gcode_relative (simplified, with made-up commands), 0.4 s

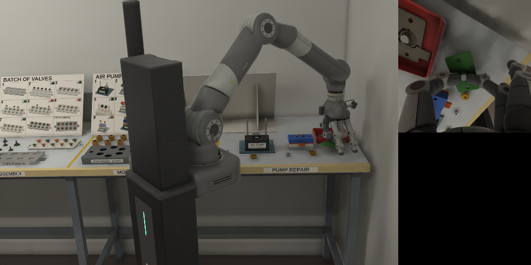R 681 -8 840, -1 0 -100, -28 -96 0, 10, tips 0 -19 157, 30 101 174, 0 14 160, -30 100 174. Base. Camera -698 -1167 1521, 51 79 -33, 83 -56 -5

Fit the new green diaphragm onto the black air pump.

G91 G1 X-24.8 Y23.4 Z61.9 A0.1 B-0.2 C-4.9 S0.0
M100 (index) 0.0 -4.2 1.7
M100 (ring) 0.0 -1.0 0.4
